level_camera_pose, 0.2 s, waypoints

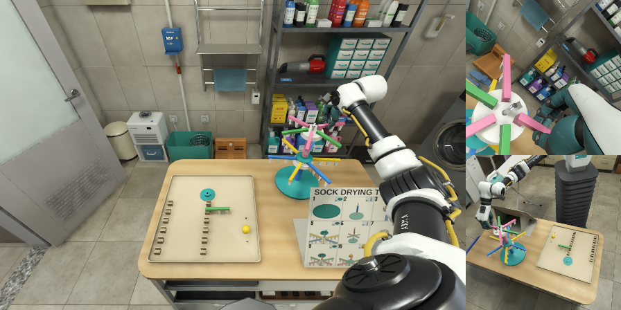R 368 442 666, 7 100 6, -8 -6 99, 6, tips 15 35 124, 24 56 126, 7 57 125, -10 43 56, -22 42 51. Base. Head -30 42. Camera 790, 0 67 74, 100 0 0
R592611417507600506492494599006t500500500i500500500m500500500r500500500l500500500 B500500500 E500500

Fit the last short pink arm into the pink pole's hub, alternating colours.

R592611417507600506492494599000t504524491i496486494m498489495l501499500
